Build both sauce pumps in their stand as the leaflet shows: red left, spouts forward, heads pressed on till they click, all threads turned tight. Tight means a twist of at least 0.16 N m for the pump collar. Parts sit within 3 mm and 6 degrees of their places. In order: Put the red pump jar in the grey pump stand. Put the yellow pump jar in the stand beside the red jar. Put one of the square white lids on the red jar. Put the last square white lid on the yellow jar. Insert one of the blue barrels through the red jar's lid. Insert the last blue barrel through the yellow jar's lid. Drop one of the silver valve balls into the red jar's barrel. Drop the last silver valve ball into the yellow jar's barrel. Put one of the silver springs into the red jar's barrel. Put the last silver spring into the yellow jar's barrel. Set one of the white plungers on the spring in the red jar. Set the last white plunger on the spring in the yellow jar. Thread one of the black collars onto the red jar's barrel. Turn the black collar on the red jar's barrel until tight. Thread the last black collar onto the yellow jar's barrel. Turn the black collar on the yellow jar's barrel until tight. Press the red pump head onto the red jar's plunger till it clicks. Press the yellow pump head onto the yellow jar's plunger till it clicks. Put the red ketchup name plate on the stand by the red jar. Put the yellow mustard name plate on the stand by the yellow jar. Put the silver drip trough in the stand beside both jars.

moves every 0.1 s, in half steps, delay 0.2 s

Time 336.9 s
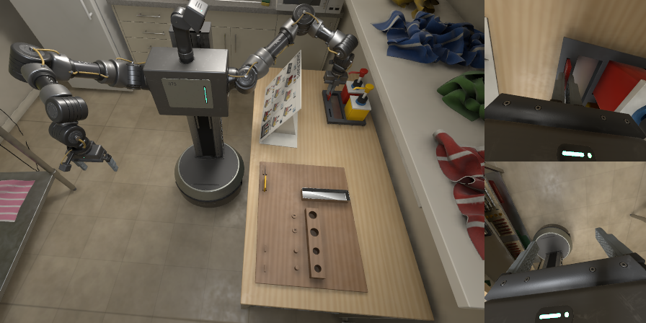C557 R364701372500600500400500503110e329620423 L626723512500600500600500493005e572637536

L500512500
L500512500
L500512500
L498512500
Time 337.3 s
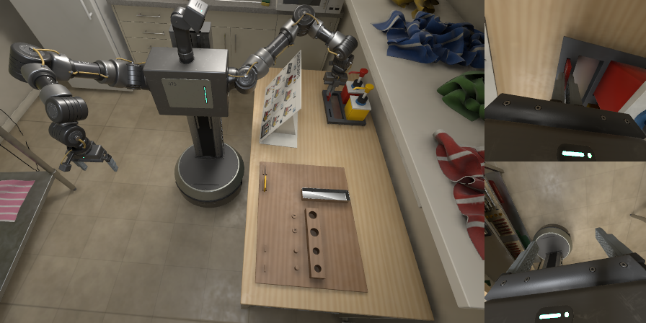C557 R364701372500600500400500503110e329620423 L626725511500600500600500493005e572638536

L498510500
L500510500
L500510500
L500510500
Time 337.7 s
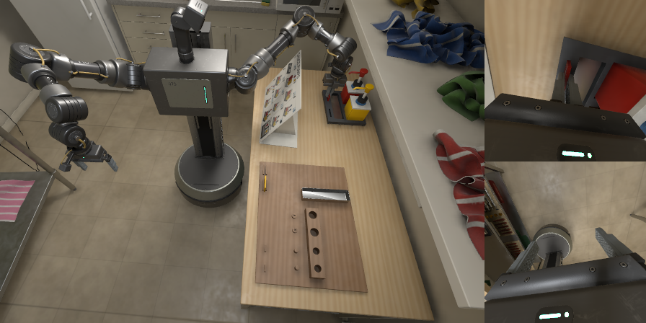C557 R364701372500600500400500503110e329620423 L626727511500600500600500493005e572639536

L500510500
hold
L500500500
hold
